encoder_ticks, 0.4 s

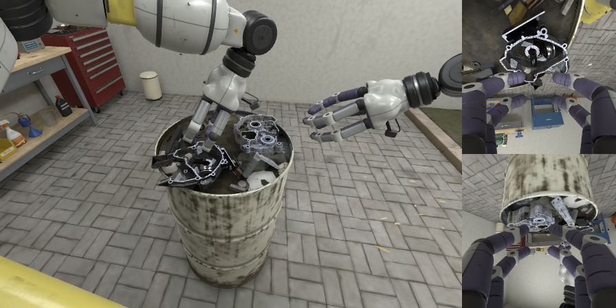R joints 92 43 -82 93 119 -53 -124, 802 -81 1066, 17 78 -60, -98 22 0, 45, tips 30 -35 234, 29 36 235, -29 35 235, -29 -35 234. L joints 123 20 -120 88 -62 106 -111, 649 283 1040, -23 45 -86, -96 -26 12, 58, tips 29 41 221, 29 -43 222, -29 -43 222, -29 42 222. Torso joints 560. Camera 151 23 1434, 73 22 -65, 28 -96 0
3092,2538,1114,3107,3402,1451,633,45,30,-35,234,29,36,235,-29,35,235,-29,-35,234,3443,2273,687,3050,1348,3256,790,58,29,41,221,29,-43,222,-29,-43,222,-29,42,222,560

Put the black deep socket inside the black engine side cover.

3092,2538,1113,3108,3401,1452,634,45,30,-35,235,29,36,235,-29,35,235,-29,-34,234,3455,2239,702,3011,1371,3286,787,60,29,43,223,29,-42,222,-29,-43,222,-29,42,222,560
